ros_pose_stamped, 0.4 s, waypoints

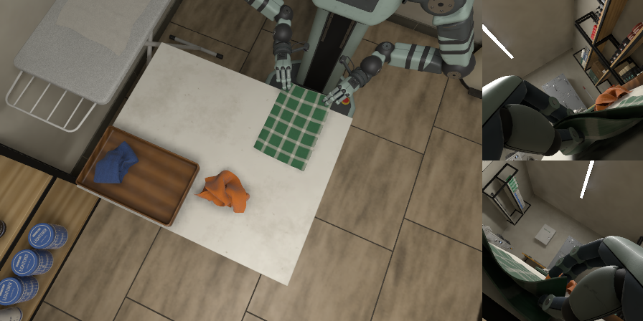R 298 -80 21, 71 43 -56, 60 6 80, 18, tips 13 24 104, 20 55 105, 5 55 105, -8 33 55. L 305 63 40, 71 -44 -55, -59 4 -81, 0, tips 12 -30 106, 20 -41 105, 6 -42 106, -8 -36 47. Base. Camera 867 10 1065, -24 -12 -96, -41 91 -1
right_pose: {position: {x: 0.2980, y: -0.0803, z: 0.0207}, orientation: {x: 0.528, y: 0.707, z: 0.436, w: 0.174}}
right_gripper: {position: 0.0185}
right_thumb: {thumb_x: 0.0126, thumb_y: 0.0240, thumb_z: 0.1044}
right_index: {index_x: 0.0199, index_y: 0.0552, index_z: 0.1050}
right_middle: {middle_x: 0.0055, middle_y: 0.0551, middle_z: 0.1049}
right_ring: {ring_x: -0.0083, ring_y: 0.0334, ring_z: 0.0548}
left_pose: {position: {x: 0.3049, y: 0.0634, z: 0.0397}, orientation: {x: -0.531, y: 0.701, z: -0.443, w: 0.174}}
left_gripper: {position: 0.0000}
left_thumb: {thumb_x: 0.0122, thumb_y: -0.0297, thumb_z: 0.1055}
left_index: {index_x: 0.0201, index_y: -0.0411, index_z: 0.1052}
left_middle: {middle_x: 0.0059, middle_y: -0.0415, middle_z: 0.1061}
left_ring: {ring_x: -0.0084, ring_y: -0.0364, ring_z: 0.0473}
base: {forward: 0.0000, left: 0.0000, turn_left: 0.000}

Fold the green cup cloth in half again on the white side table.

right_pose: {position: {x: 0.2989, y: -0.0802, z: 0.0220}, orientation: {x: 0.528, y: 0.707, z: 0.437, w: 0.174}}
right_gripper: {position: 0.0190}
right_thumb: {thumb_x: 0.0131, thumb_y: 0.0232, thumb_z: 0.1042}
right_index: {index_x: 0.0199, index_y: 0.0544, index_z: 0.1056}
right_middle: {middle_x: 0.0053, middle_y: 0.0560, middle_z: 0.1045}
right_ring: {ring_x: -0.0084, ring_y: 0.0338, ring_z: 0.0548}
left_pose: {position: {x: 0.3050, y: 0.0635, z: 0.0397}, orientation: {x: -0.531, y: 0.701, z: -0.443, w: 0.174}}
left_thumb: {thumb_x: 0.0143, thumb_y: -0.0526, thumb_z: 0.0967}
left_index: {index_x: 0.0164, index_y: -0.0306, index_z: 0.1011}
left_middle: {middle_x: 0.0037, middle_y: -0.0307, middle_z: 0.1003}
left_ring: {ring_x: -0.0083, ring_y: -0.0359, ring_z: 0.0477}
base: {forward: 0.0001, left: 0.0000, turn_left: 0.000}
